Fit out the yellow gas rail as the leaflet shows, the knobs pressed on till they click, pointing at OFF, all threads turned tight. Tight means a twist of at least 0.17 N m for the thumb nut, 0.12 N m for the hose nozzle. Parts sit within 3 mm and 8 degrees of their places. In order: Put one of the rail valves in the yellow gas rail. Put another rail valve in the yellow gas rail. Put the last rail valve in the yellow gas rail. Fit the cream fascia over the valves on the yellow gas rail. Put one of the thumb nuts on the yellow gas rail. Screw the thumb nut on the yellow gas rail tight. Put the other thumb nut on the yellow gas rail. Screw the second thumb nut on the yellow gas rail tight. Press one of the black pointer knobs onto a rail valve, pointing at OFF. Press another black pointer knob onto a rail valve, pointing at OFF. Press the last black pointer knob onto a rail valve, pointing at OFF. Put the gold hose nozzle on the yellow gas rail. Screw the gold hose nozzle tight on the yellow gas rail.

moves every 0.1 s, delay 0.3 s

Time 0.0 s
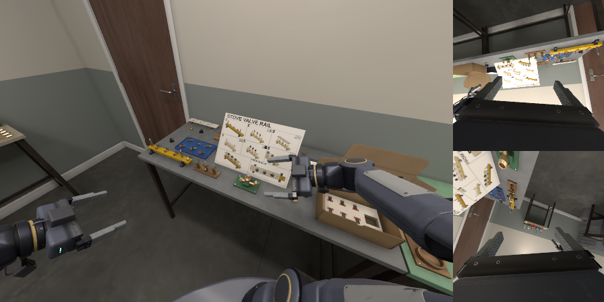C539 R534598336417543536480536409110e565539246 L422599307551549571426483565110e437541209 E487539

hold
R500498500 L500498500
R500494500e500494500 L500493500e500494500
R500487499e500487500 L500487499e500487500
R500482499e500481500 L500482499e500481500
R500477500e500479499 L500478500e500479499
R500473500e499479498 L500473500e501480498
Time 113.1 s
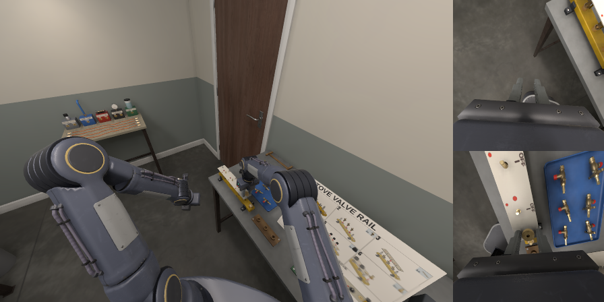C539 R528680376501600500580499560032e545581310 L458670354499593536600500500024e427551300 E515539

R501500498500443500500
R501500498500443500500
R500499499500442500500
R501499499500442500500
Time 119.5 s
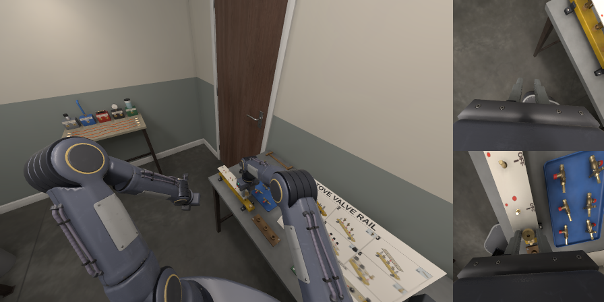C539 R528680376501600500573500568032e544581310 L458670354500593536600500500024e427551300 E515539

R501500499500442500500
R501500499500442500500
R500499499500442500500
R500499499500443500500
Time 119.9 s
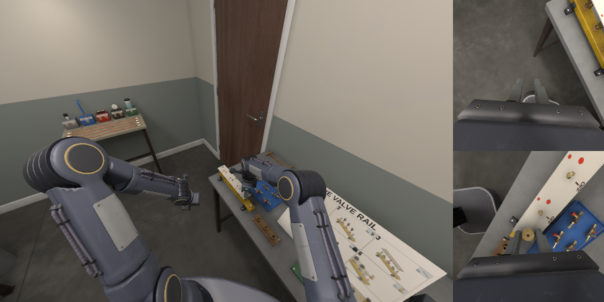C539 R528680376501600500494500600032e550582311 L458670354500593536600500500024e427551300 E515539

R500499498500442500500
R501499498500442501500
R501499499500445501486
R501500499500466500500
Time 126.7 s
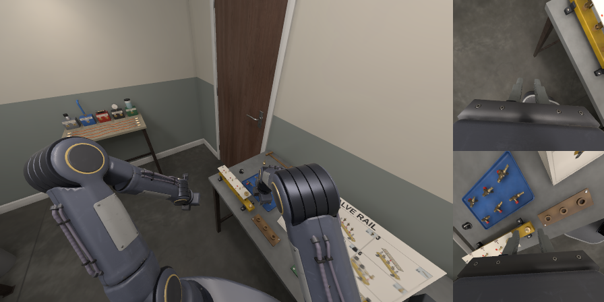C539 R546669357500597523523522405042e539556289 L458670355500593536600500500024e427551300 E515539

R540491469502467486500
R539485465501468486500
R537482463501469486500
R531482465500472487500
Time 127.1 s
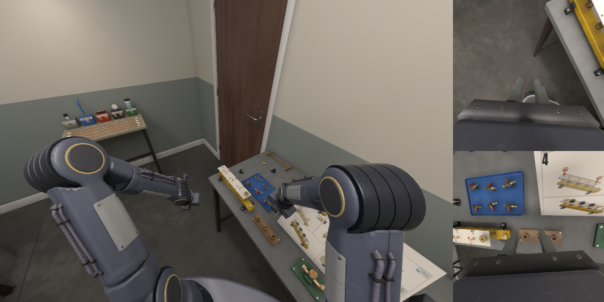C539 R565666342505595532574518435042e555548280 L457670355500593536600500500024e427552300 E515539

R524484471499478490500
R517488479499485492500
R511492487500491495500
R506496494500495497500
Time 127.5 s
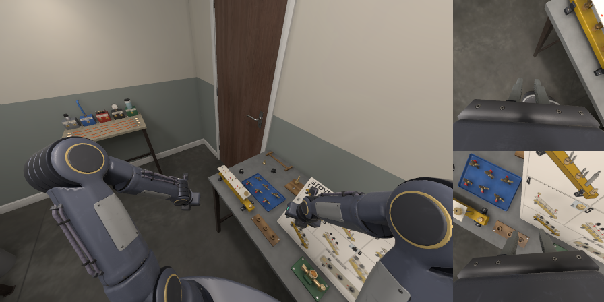C539 R577659328508593535595504468042e566541264 L457670355499593536600500500024e426552301 E515539

R502499497
hold
R500499499
hold
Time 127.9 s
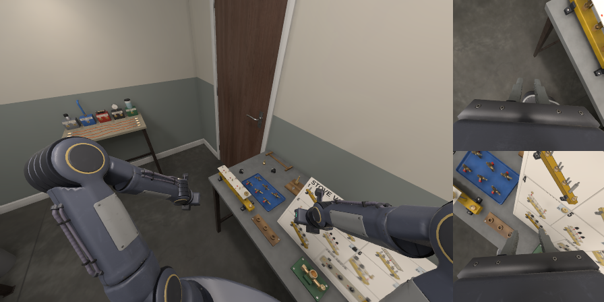C539 R579658326509593535597500475042e568540260 L457670355499593536600500500024e426552301 E515539

B501504497
B504511490
B507519483
B510527477
B513535471
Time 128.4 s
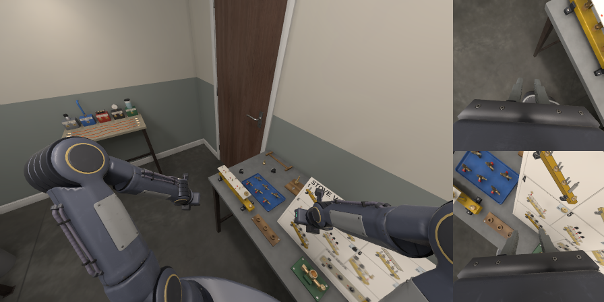C539 R579658326509593535597500474042e567540260 L457670355499593536600501500024e426552301 E515539

B516540465
B518546460
B520551455
B522555451
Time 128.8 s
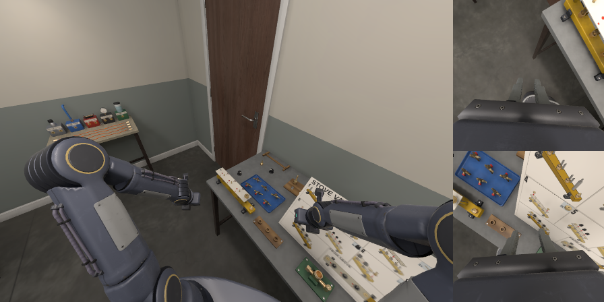C539 R579658326509593535597500474042e566540261 L457670355499593536600501500024e425552304 E515539

B525560447
B525563445
B526565442
B526564443
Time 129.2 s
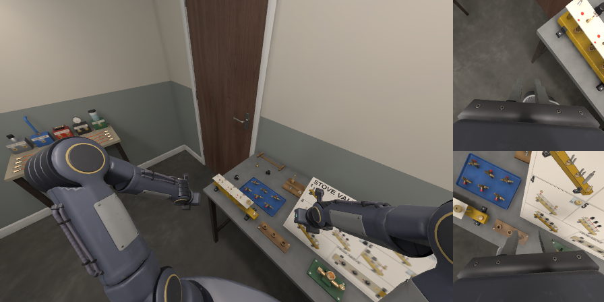C539 R579658326509593535597500474042e568540260 L457670355499593536600501500024e427552301 E515539

B527565443
B527565443
B525561446
B524559448
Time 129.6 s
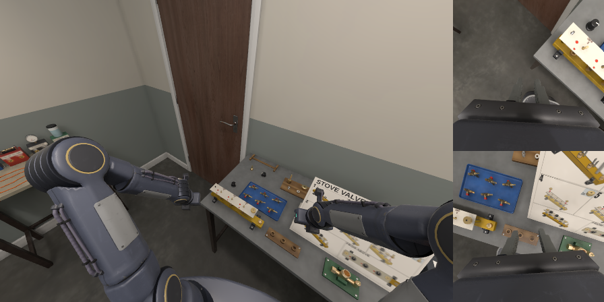C539 R579658326509593535597500474042e565540261 L457670355499593536600501500024e425552305 E515539

B522556451
B520551455
B518545460
B516540465
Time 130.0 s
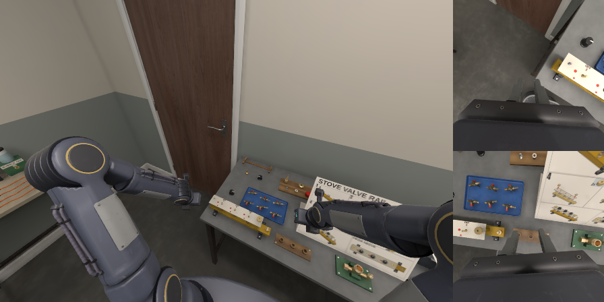C539 R580658326509593535597500474042e568540260 L458670355499593536600500500024e427552301 E515539

B512532472
B510526477
B507519484
B504510491
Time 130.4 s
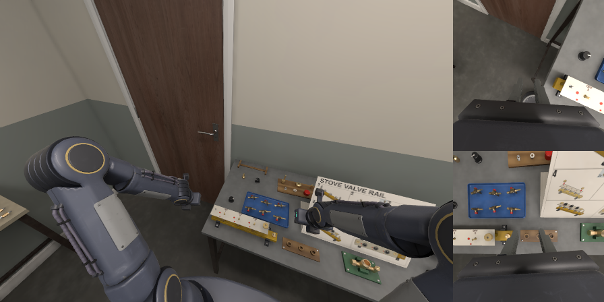C539 R580658326509593535597500474042e567540259 L458670354499593536600500500024e426551302 E515539

hold
hold
hold
hold
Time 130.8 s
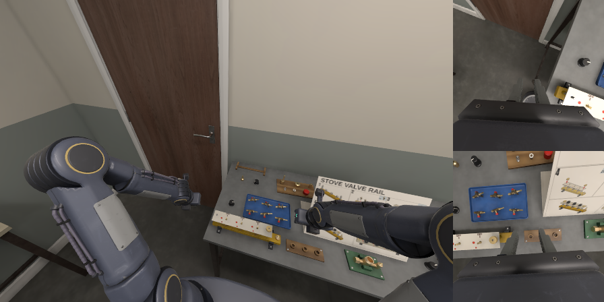C539 R580658326509593535597500474042e569540259 L458670354500593536600500500024e427551300 E515539

hold
E486500
E459500
E425500
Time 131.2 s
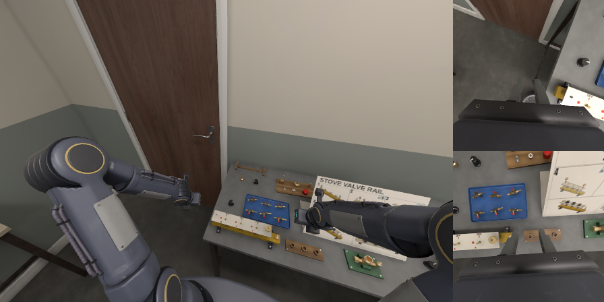C539 R579658326509593535597500474042e568540260 L457670355499593536600500500024e427552301 E515539

E400500
E391500
L501499499 E404500
E434500
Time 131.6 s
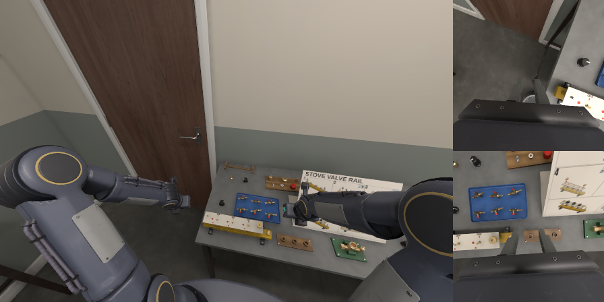C539 R559658339502593536600500493042e561540272 L434670344493593535598500520024e414552285 E504539

hold
hold
hold
hold
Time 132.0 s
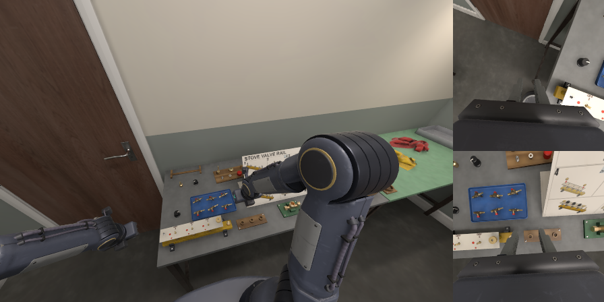C539 R513658353489593534595500531042e540540291 L395670310480593530583500555024e399552248 E482539

hold
hold
R507500501500501500500 L495499498500499500500
R515501504500503500500 L488499497500497500500
R525502507500505499500 L479500495501494500500
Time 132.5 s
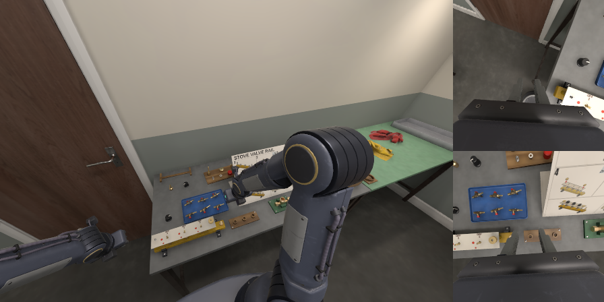C539 R509658353488593534594500534042e538540292 L393670307479593529582500558024e398551245 E480539

R535503511500507499500 L470500493501492501500
R546505515500508499500 L460499491501490501500
R554506518500510498500 L455499491501489501500
R557505518500511498500 L459499491501490501500
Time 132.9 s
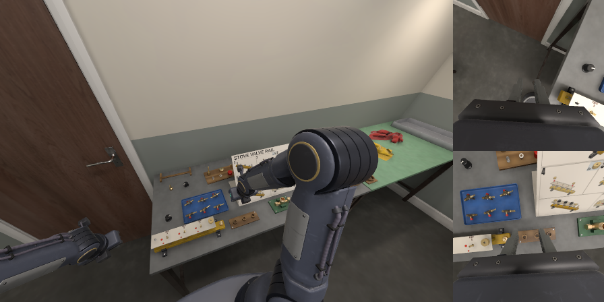C539 R519659357491593535596499528042e541540294 L384670305477593528577500564024e397552243 E480539

R559506519501511498500 L464500492501491501500
R557506519501511498500 L475499494501494501500
R558507519501512499500 L484499496500496501500
R558508518501511499500 L493499498
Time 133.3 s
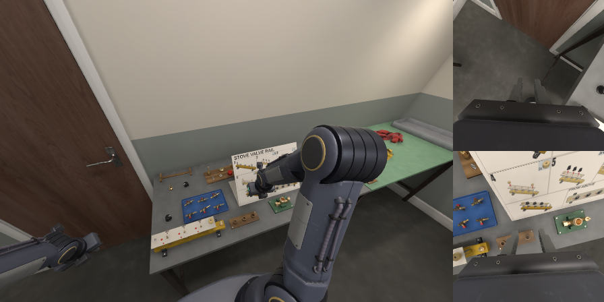C539 R543662365498593536599497512042e550543299 L366670302472592525567500575024e395553241 E480539

R559509518501511498500
R559510518501512499500
R558511518502512499500
R558511518502512499500
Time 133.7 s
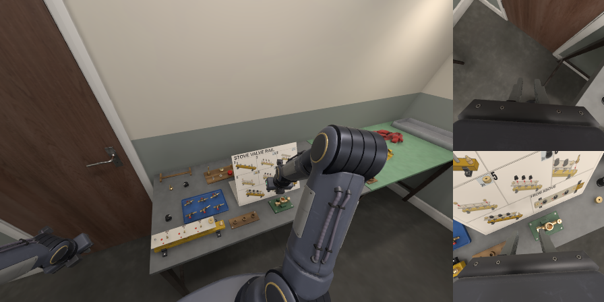C539 R571666375507593536600495493042e558548306 L361670301470592524564500577024e394554241 E480539

R557511517502512499500
R556512517502512499500 L500499499
R555514517503513499500
R554518516503514500500
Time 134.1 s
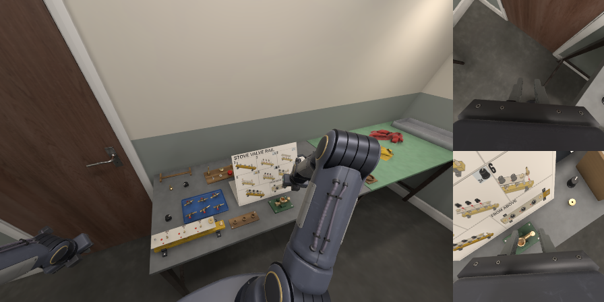C539 R593670382514592536597494477042e567556314 L361670301470592524564500577024e394554241 E480539

R553521515503515501500
R549524514504515501500
R543526513504515501500
R534524510503513501500
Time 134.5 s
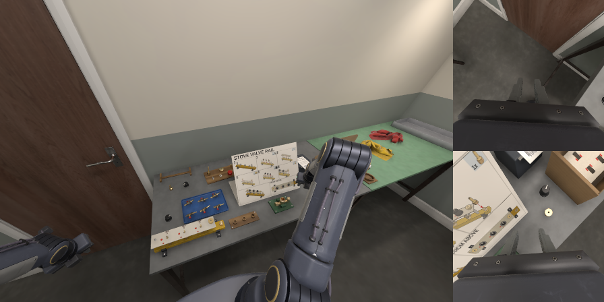C539 R617678389521591536590496457042e576568322 L361670301470592524564500577024e394554241 E480539

R524519507503509500500
R514513503502505500500
R507509501501503500500
hold
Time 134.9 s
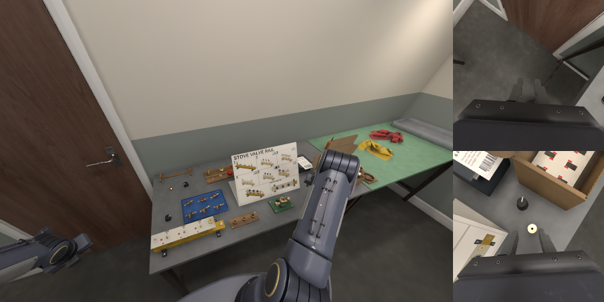C539 R633690394527590536580500441042e582582329 L361670301470592524564501577024e393554241 E480539

hold
R499499499
hold
hold
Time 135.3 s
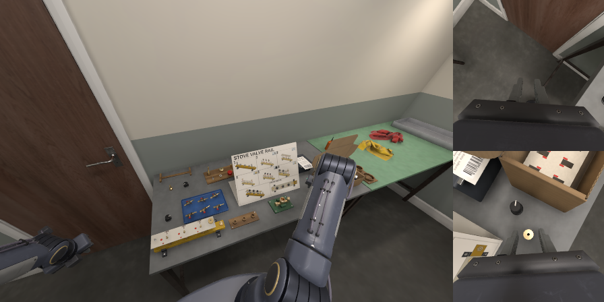C539 R634692395527590535579500439042e582585330 L361670301470592524564501577024e394554241 E480539

hold
hold
R499498498 L499500499
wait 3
R500501499
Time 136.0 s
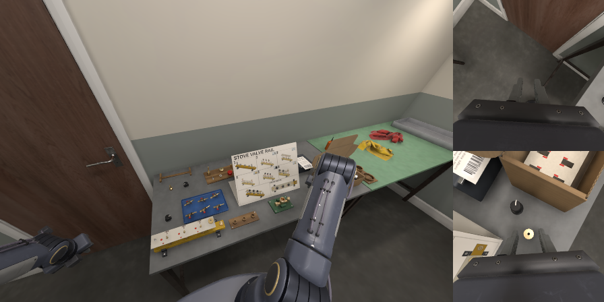C539 R634691394527590535579500439042e582584330 L361670301470592524564501577024e393554241 E480539

R500504500
R500507500
R500510500 L500500499
R500512500
R500512500
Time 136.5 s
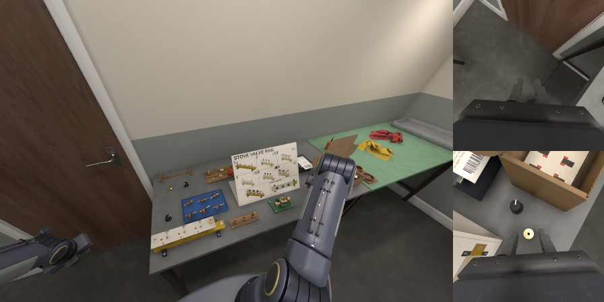C539 R634693395527590535579500439042e583586330 L361670301470592524564501577024e393554241 E480539

R501508500
R500505500
hold
hold
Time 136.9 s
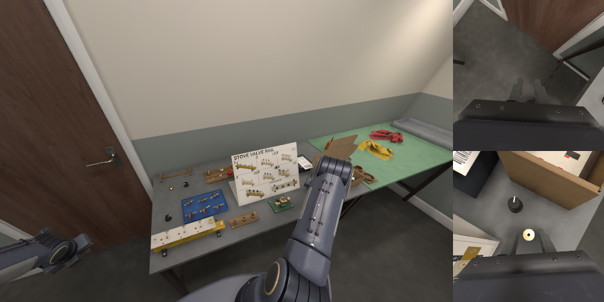C539 R634698395527590535579500439042e583590332 L361670301470592524564501577024e393554241 E480539

R500498499501500500460
R500499498501500500460
R500499498500500500460
R500499499500500500462
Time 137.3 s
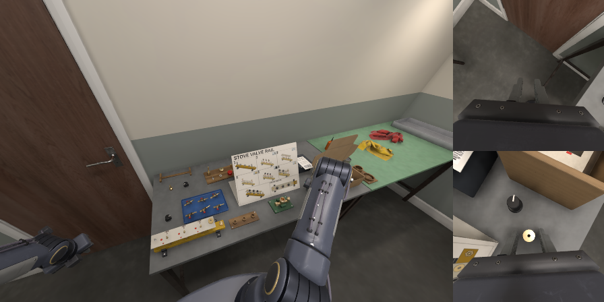C539 R634699395527589535579500439042e584590332 L361670301470592524564501577024e393554241 E480539

hold
hold
hold
hold
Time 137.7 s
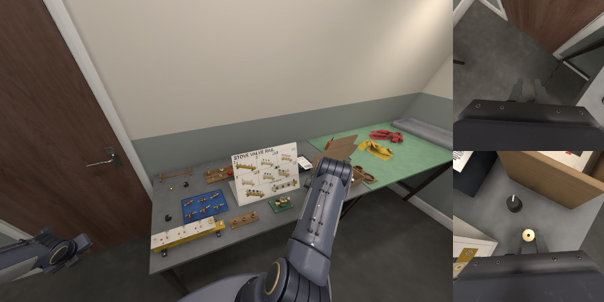C539 R634699395527589536579500439024e584590332 L361670301470592524564501577024e393554241 E480539

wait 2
R500495499
R499491499
R497485499500499500500
R494481497500497500500
R486476495500492500500
R475474492500487500500
